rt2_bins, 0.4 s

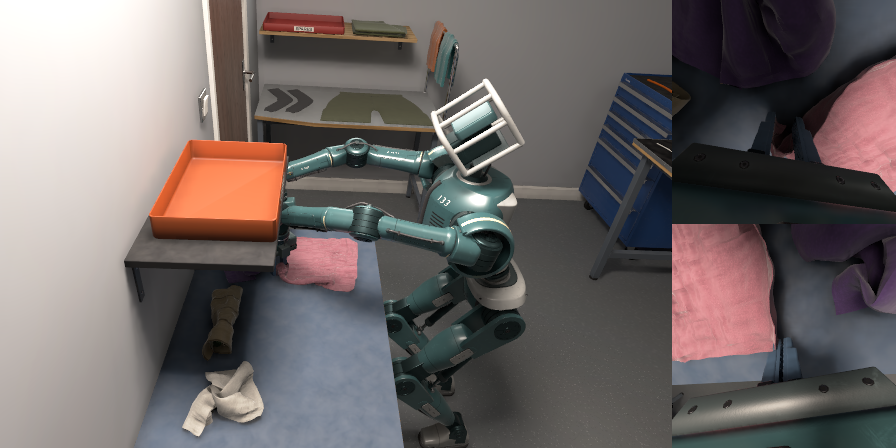R 595 -154 33, -17 17 -97, 99 2 -16, 2. L 600 41 26, 1 1 -100, -79 -61 -2, 25. Base. Camera 494 1252 1028, -5 -83 -56, -100 2 6

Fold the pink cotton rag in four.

0 128 128 128 128 128 128 255 128 128 132 128 128 128 197 128 128 128
